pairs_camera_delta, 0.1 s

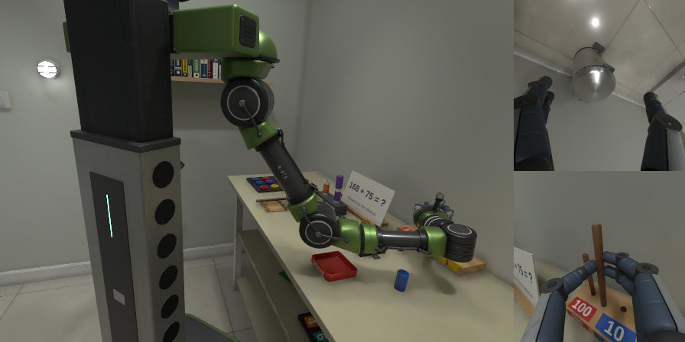R 586 124 910, 61 -18 77, 79 24 -57, 5, tips 0 -10 144, 12 12 146, -12 12 146. L -576 163 1549, -35 90 27, -66 -2 -76, 126, tips 0 75 145, 12 -74 147, -12 -74 147. Base. Camera 1292, 5 -95 -30

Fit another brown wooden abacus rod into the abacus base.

R: position x=+29 y=+22 z=-11 rotation rx=+0.7 ry=+0.5 rz=-1.3 grip=-5 thumb thumb_x=+0 thumb_y=+26 thumb_z=-15 index index_x=+0 index_y=-27 index_z=-15 middle middle_x=+0 middle_y=-28 middle_z=-15 | L: position x=+0 y=+0 z=+0
